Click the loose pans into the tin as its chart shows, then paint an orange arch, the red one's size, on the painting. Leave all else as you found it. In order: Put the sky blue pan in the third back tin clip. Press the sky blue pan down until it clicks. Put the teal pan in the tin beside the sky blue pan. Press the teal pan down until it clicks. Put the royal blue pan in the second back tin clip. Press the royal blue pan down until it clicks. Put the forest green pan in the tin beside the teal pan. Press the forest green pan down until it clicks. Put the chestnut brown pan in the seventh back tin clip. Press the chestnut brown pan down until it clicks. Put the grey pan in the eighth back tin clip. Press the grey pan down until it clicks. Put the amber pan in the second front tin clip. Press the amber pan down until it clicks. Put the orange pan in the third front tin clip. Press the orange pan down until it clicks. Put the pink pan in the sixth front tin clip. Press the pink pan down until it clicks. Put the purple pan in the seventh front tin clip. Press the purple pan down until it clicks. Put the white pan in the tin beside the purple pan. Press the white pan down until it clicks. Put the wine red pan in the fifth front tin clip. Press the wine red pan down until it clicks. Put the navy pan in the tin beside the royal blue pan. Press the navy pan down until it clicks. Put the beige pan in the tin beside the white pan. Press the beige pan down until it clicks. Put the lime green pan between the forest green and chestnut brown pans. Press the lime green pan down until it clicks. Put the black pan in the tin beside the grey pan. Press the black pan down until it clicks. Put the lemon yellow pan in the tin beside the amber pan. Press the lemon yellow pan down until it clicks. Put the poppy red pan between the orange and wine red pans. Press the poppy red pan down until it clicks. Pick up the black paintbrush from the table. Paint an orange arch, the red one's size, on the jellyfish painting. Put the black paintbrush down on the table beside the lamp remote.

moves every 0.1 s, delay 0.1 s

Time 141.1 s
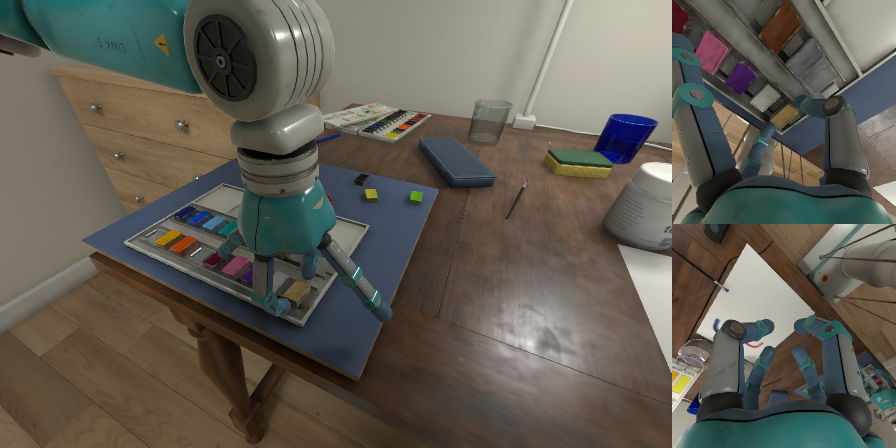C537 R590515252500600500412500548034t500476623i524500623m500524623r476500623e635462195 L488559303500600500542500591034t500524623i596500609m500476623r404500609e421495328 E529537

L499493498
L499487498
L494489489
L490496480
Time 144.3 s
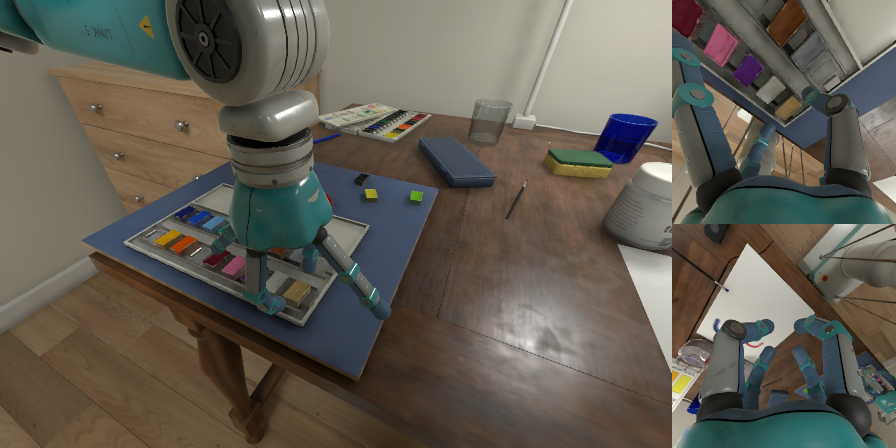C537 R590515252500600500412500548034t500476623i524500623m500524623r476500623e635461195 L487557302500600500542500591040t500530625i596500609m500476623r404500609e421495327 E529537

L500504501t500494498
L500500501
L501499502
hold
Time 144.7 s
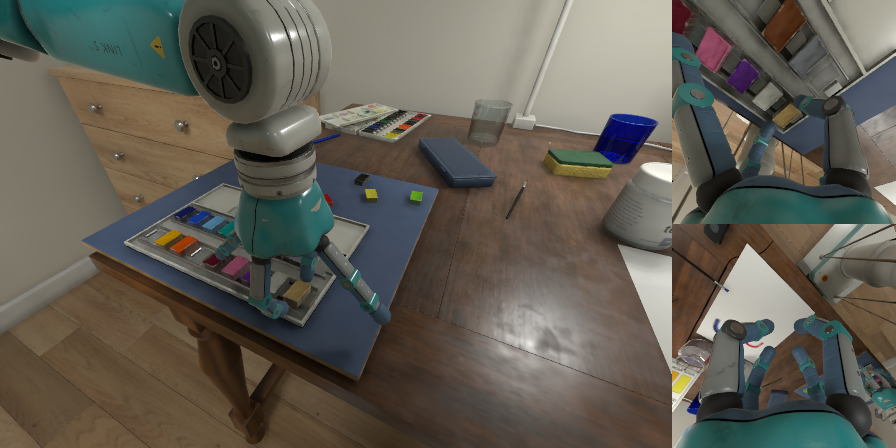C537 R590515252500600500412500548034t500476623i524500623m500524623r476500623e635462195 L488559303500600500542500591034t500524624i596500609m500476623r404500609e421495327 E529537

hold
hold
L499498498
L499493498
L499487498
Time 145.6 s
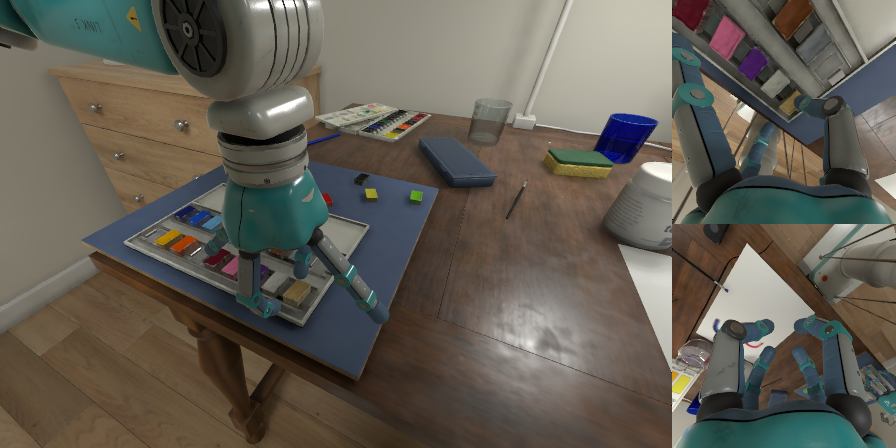C537 R590515252500600500412500548034t500476623i524500623m500524623r476500623e635461195 L485555297500600500542500591034t500524623i596500609m500476623r404500609e421494328 E529537

L500506498
L500507499
L500508499
L499513498
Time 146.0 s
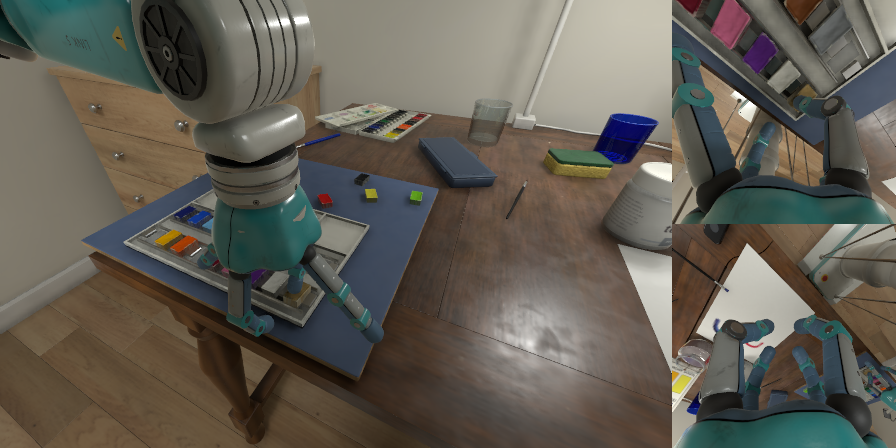C537 R590515252500600500412500548034t500476623i524500623m500524623r476500623e635462195 L485557297500600501542499591033t500522623i596500609m500476623r404500609e421496327 E529537

L498513498t500502501
Lt500504503
L497511496t500506504
Lt500507505
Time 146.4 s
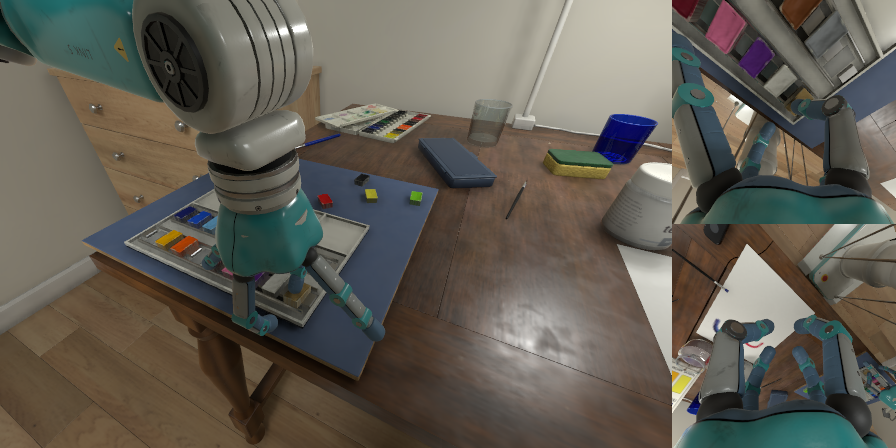C537 R590515252500600500412500548034t500476623i524500623m500524623r476500623e635462195 L486558298501600503542497591030t500519620i596500609m500476623r404500609e421496327 E529537

Lt500508505
Lt500509506
Lt500510506
Lt500511506
hold
Lt500512506
Lt500513506
hold
Lt500514505
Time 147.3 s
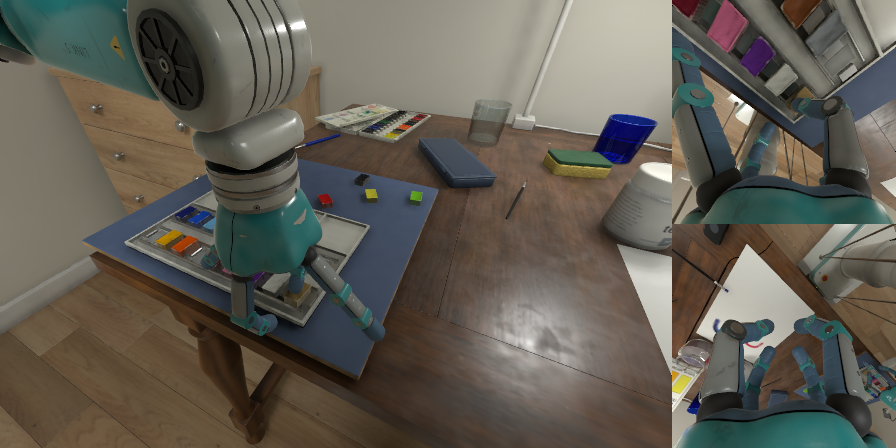C537 R590515252500600500412500548034t500476623i524500623m500524623r476500623e635462195 L485558298502600503542496591031t500521622i596500609m500476623r404500609e421496327 E529537

Lt500514505
Lt500515505
hold
Lt500515505
Lt500515505
L498512498t500515505
L498505498
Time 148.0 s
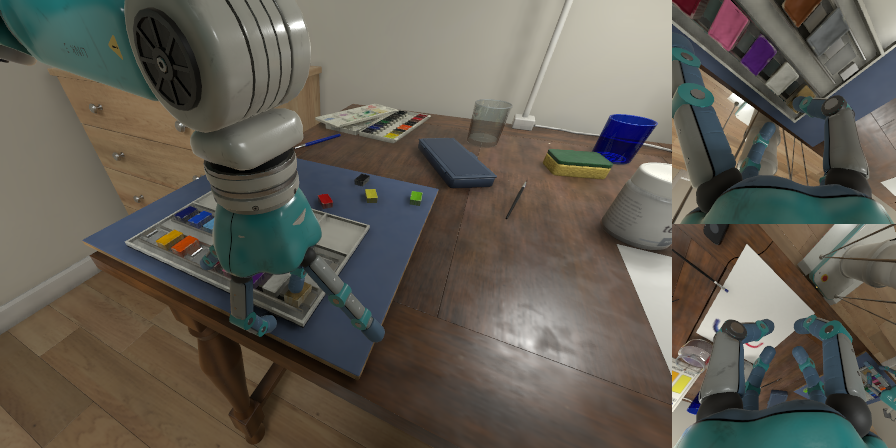C537 R590515252500600500412500548034t500476623i524500623m500524623r476500623e635462195 L485558297502600503542496591033t500522622i596500609m500476623r404500609e421496327 E529537

L499497499
L504494510
L509493519t500506501
L507500515t500492498
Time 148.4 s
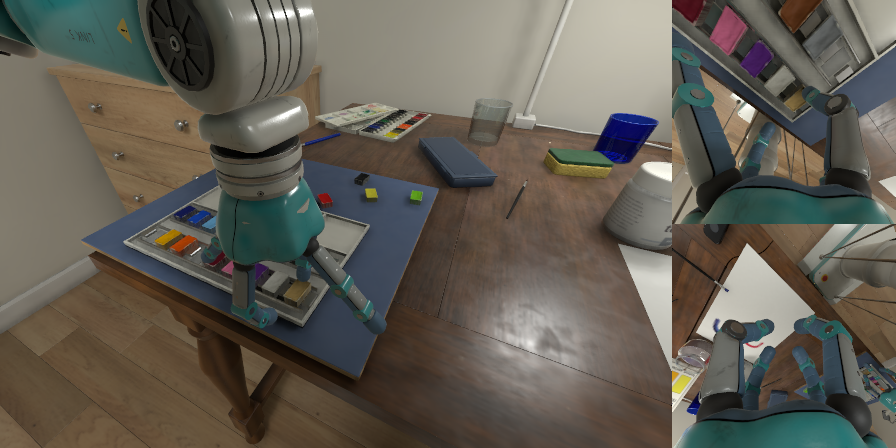C537 R590515252500600500412500548034t500476623i524500623m500524623r476500623e635461195 L487555301500600500542500591046t500536627i596500609m500476623r404500609e421494328 E529537

L503509506t500489497
L500509501t500490497
L500503501t500494498
L501499502
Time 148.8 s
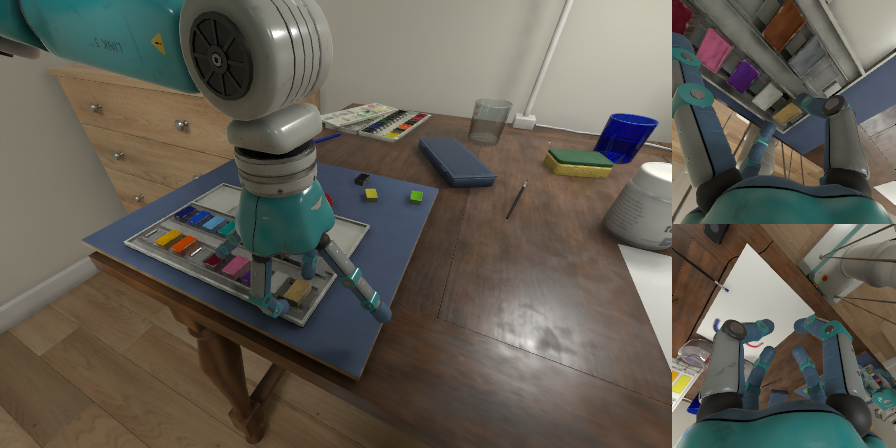C537 R590515252500600500412500548034t500476623i524500623m500524623r476500623e635461195 L488559303500600500542500591035t500525624i596500609m500476623r404500609e421495327 E529537

L502499503
hold
hold
L499499498
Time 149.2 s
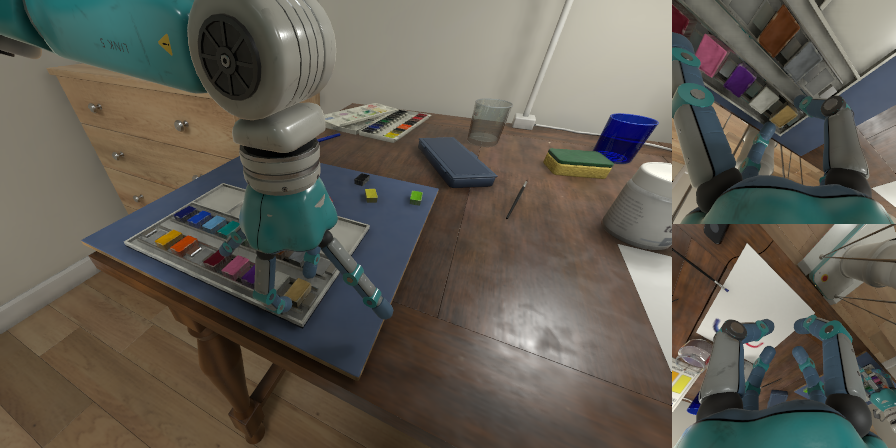C537 R590515252500600500412500548034t500476623i524500623m500524623r476500623e635461195 L488559304500600500542500591034t500524624i596500609m500476623r404500609e421495327 E529537

L498498497
L498493497
L498487497
L495489489
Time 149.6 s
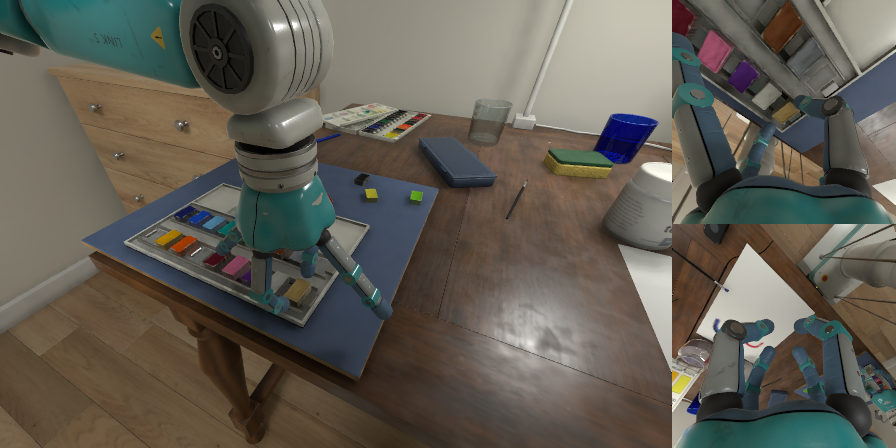C537 R590515252500600500412500548034t500476623i524500623m500524623r476500623e635461195 L488556303500600500542500591034t500524624i596500609m500476623r404500609e421494328 E529537

L490495480
L491502483
L496504493
L500506498
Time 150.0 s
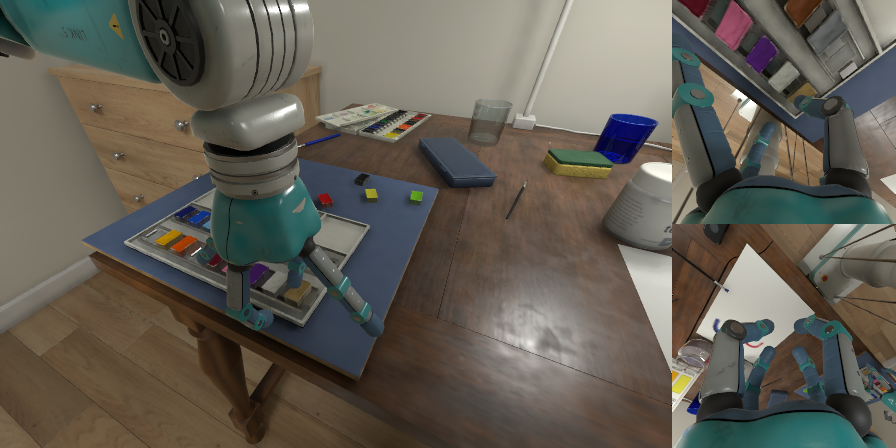C537 R590515252500600500412500548034t500476623i524500623m500524623r476500623e635462195 L485556297500600500542500591034t500524624i596500609m500476623r404500609e420495327 E529537

L500507499
L500509499e500502500
L499512499t500501500
L499512498
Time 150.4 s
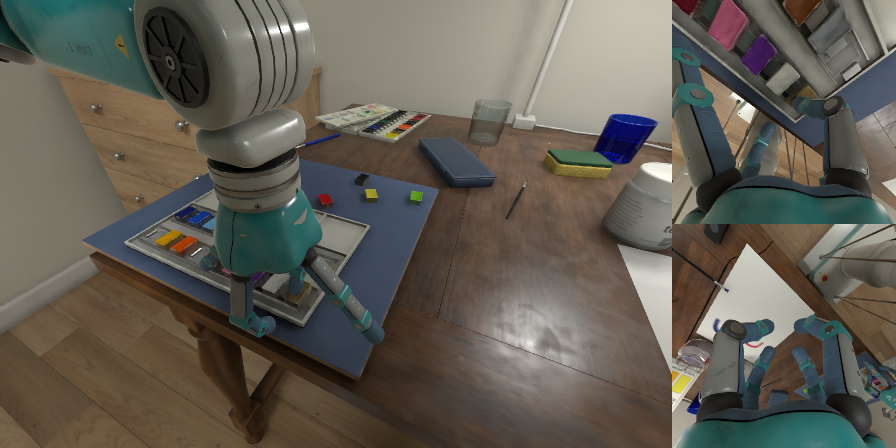C537 R590515252500600500412500548034t500476623i524500623m500524623r476500623e635462195 L486558298501600502542498591030t500520621i596500609m500476623r404500609e421496327 E529537

L498510497t500505502
Lt500506504
Lt500507505
L497508496t500508505
L497502497t500508505
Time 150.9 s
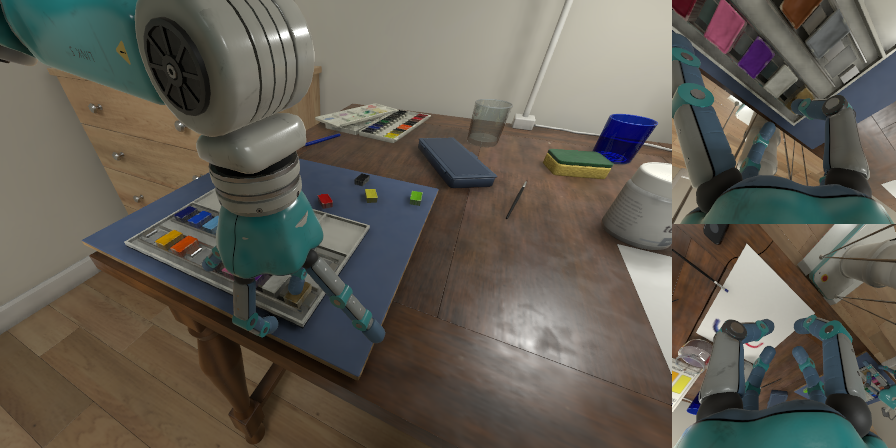C537 R590515252500600500412500548034t500476623i524500623m500524623r476500623e635462195 L486559298501600502542497591030t500520620i596500609m500476623r404500609e421496327 E529537

L498494497t500509505
L499487499
L500482501t500503502
L507485509t500497499
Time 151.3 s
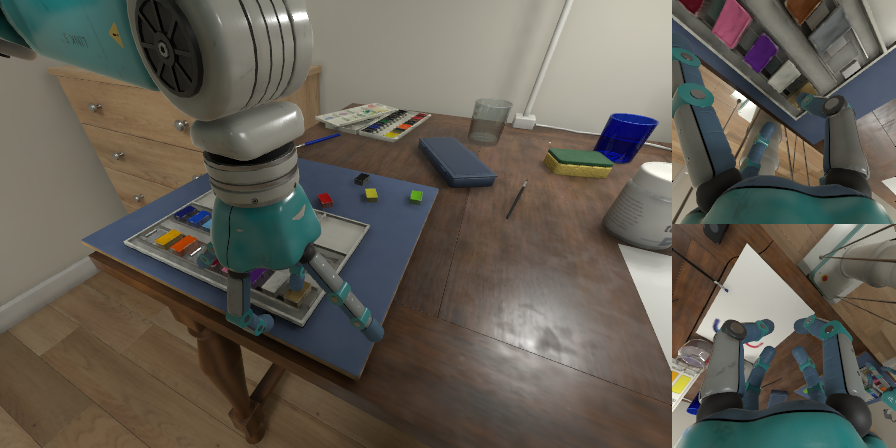C537 R590515252500600500412500548034t500476623i524500623m500524623r476500623e635461195 L485555297500600500542500591039t500529625i596500609m500476623r404500609e421493328 E529537

L517492520500499500500t500495498
L527496531500497500500
L532498539500497500500
L535499542500497500500t500499499
